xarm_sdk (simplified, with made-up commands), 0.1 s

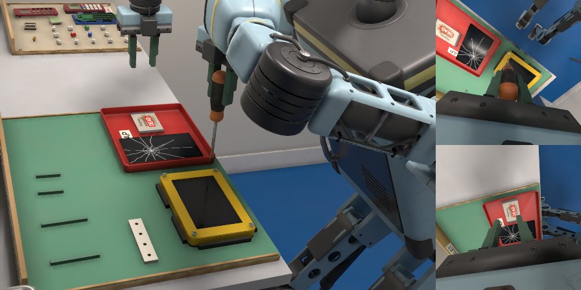R 417 -374 162, -2 -1 -100, -100 -1 2, 34. L 340 -103 213, -2 0 -100, -39 92 0, 29. Base. Camera 758 813 708, -36 -78 -52, -93 35 13
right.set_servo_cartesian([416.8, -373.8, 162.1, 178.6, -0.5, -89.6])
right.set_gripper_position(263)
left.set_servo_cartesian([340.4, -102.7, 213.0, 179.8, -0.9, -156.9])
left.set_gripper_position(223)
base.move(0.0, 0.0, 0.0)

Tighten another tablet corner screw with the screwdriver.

right.set_servo_cartesian([416.8, -374.1, 162.3, 178.6, -0.5, -89.6])
left.set_servo_cartesian([361.0, -98.7, 213.0, 179.8, -0.9, -128.9])
left.set_gripper_position(1)
base.move(-0.1, 0.0, 0.0)
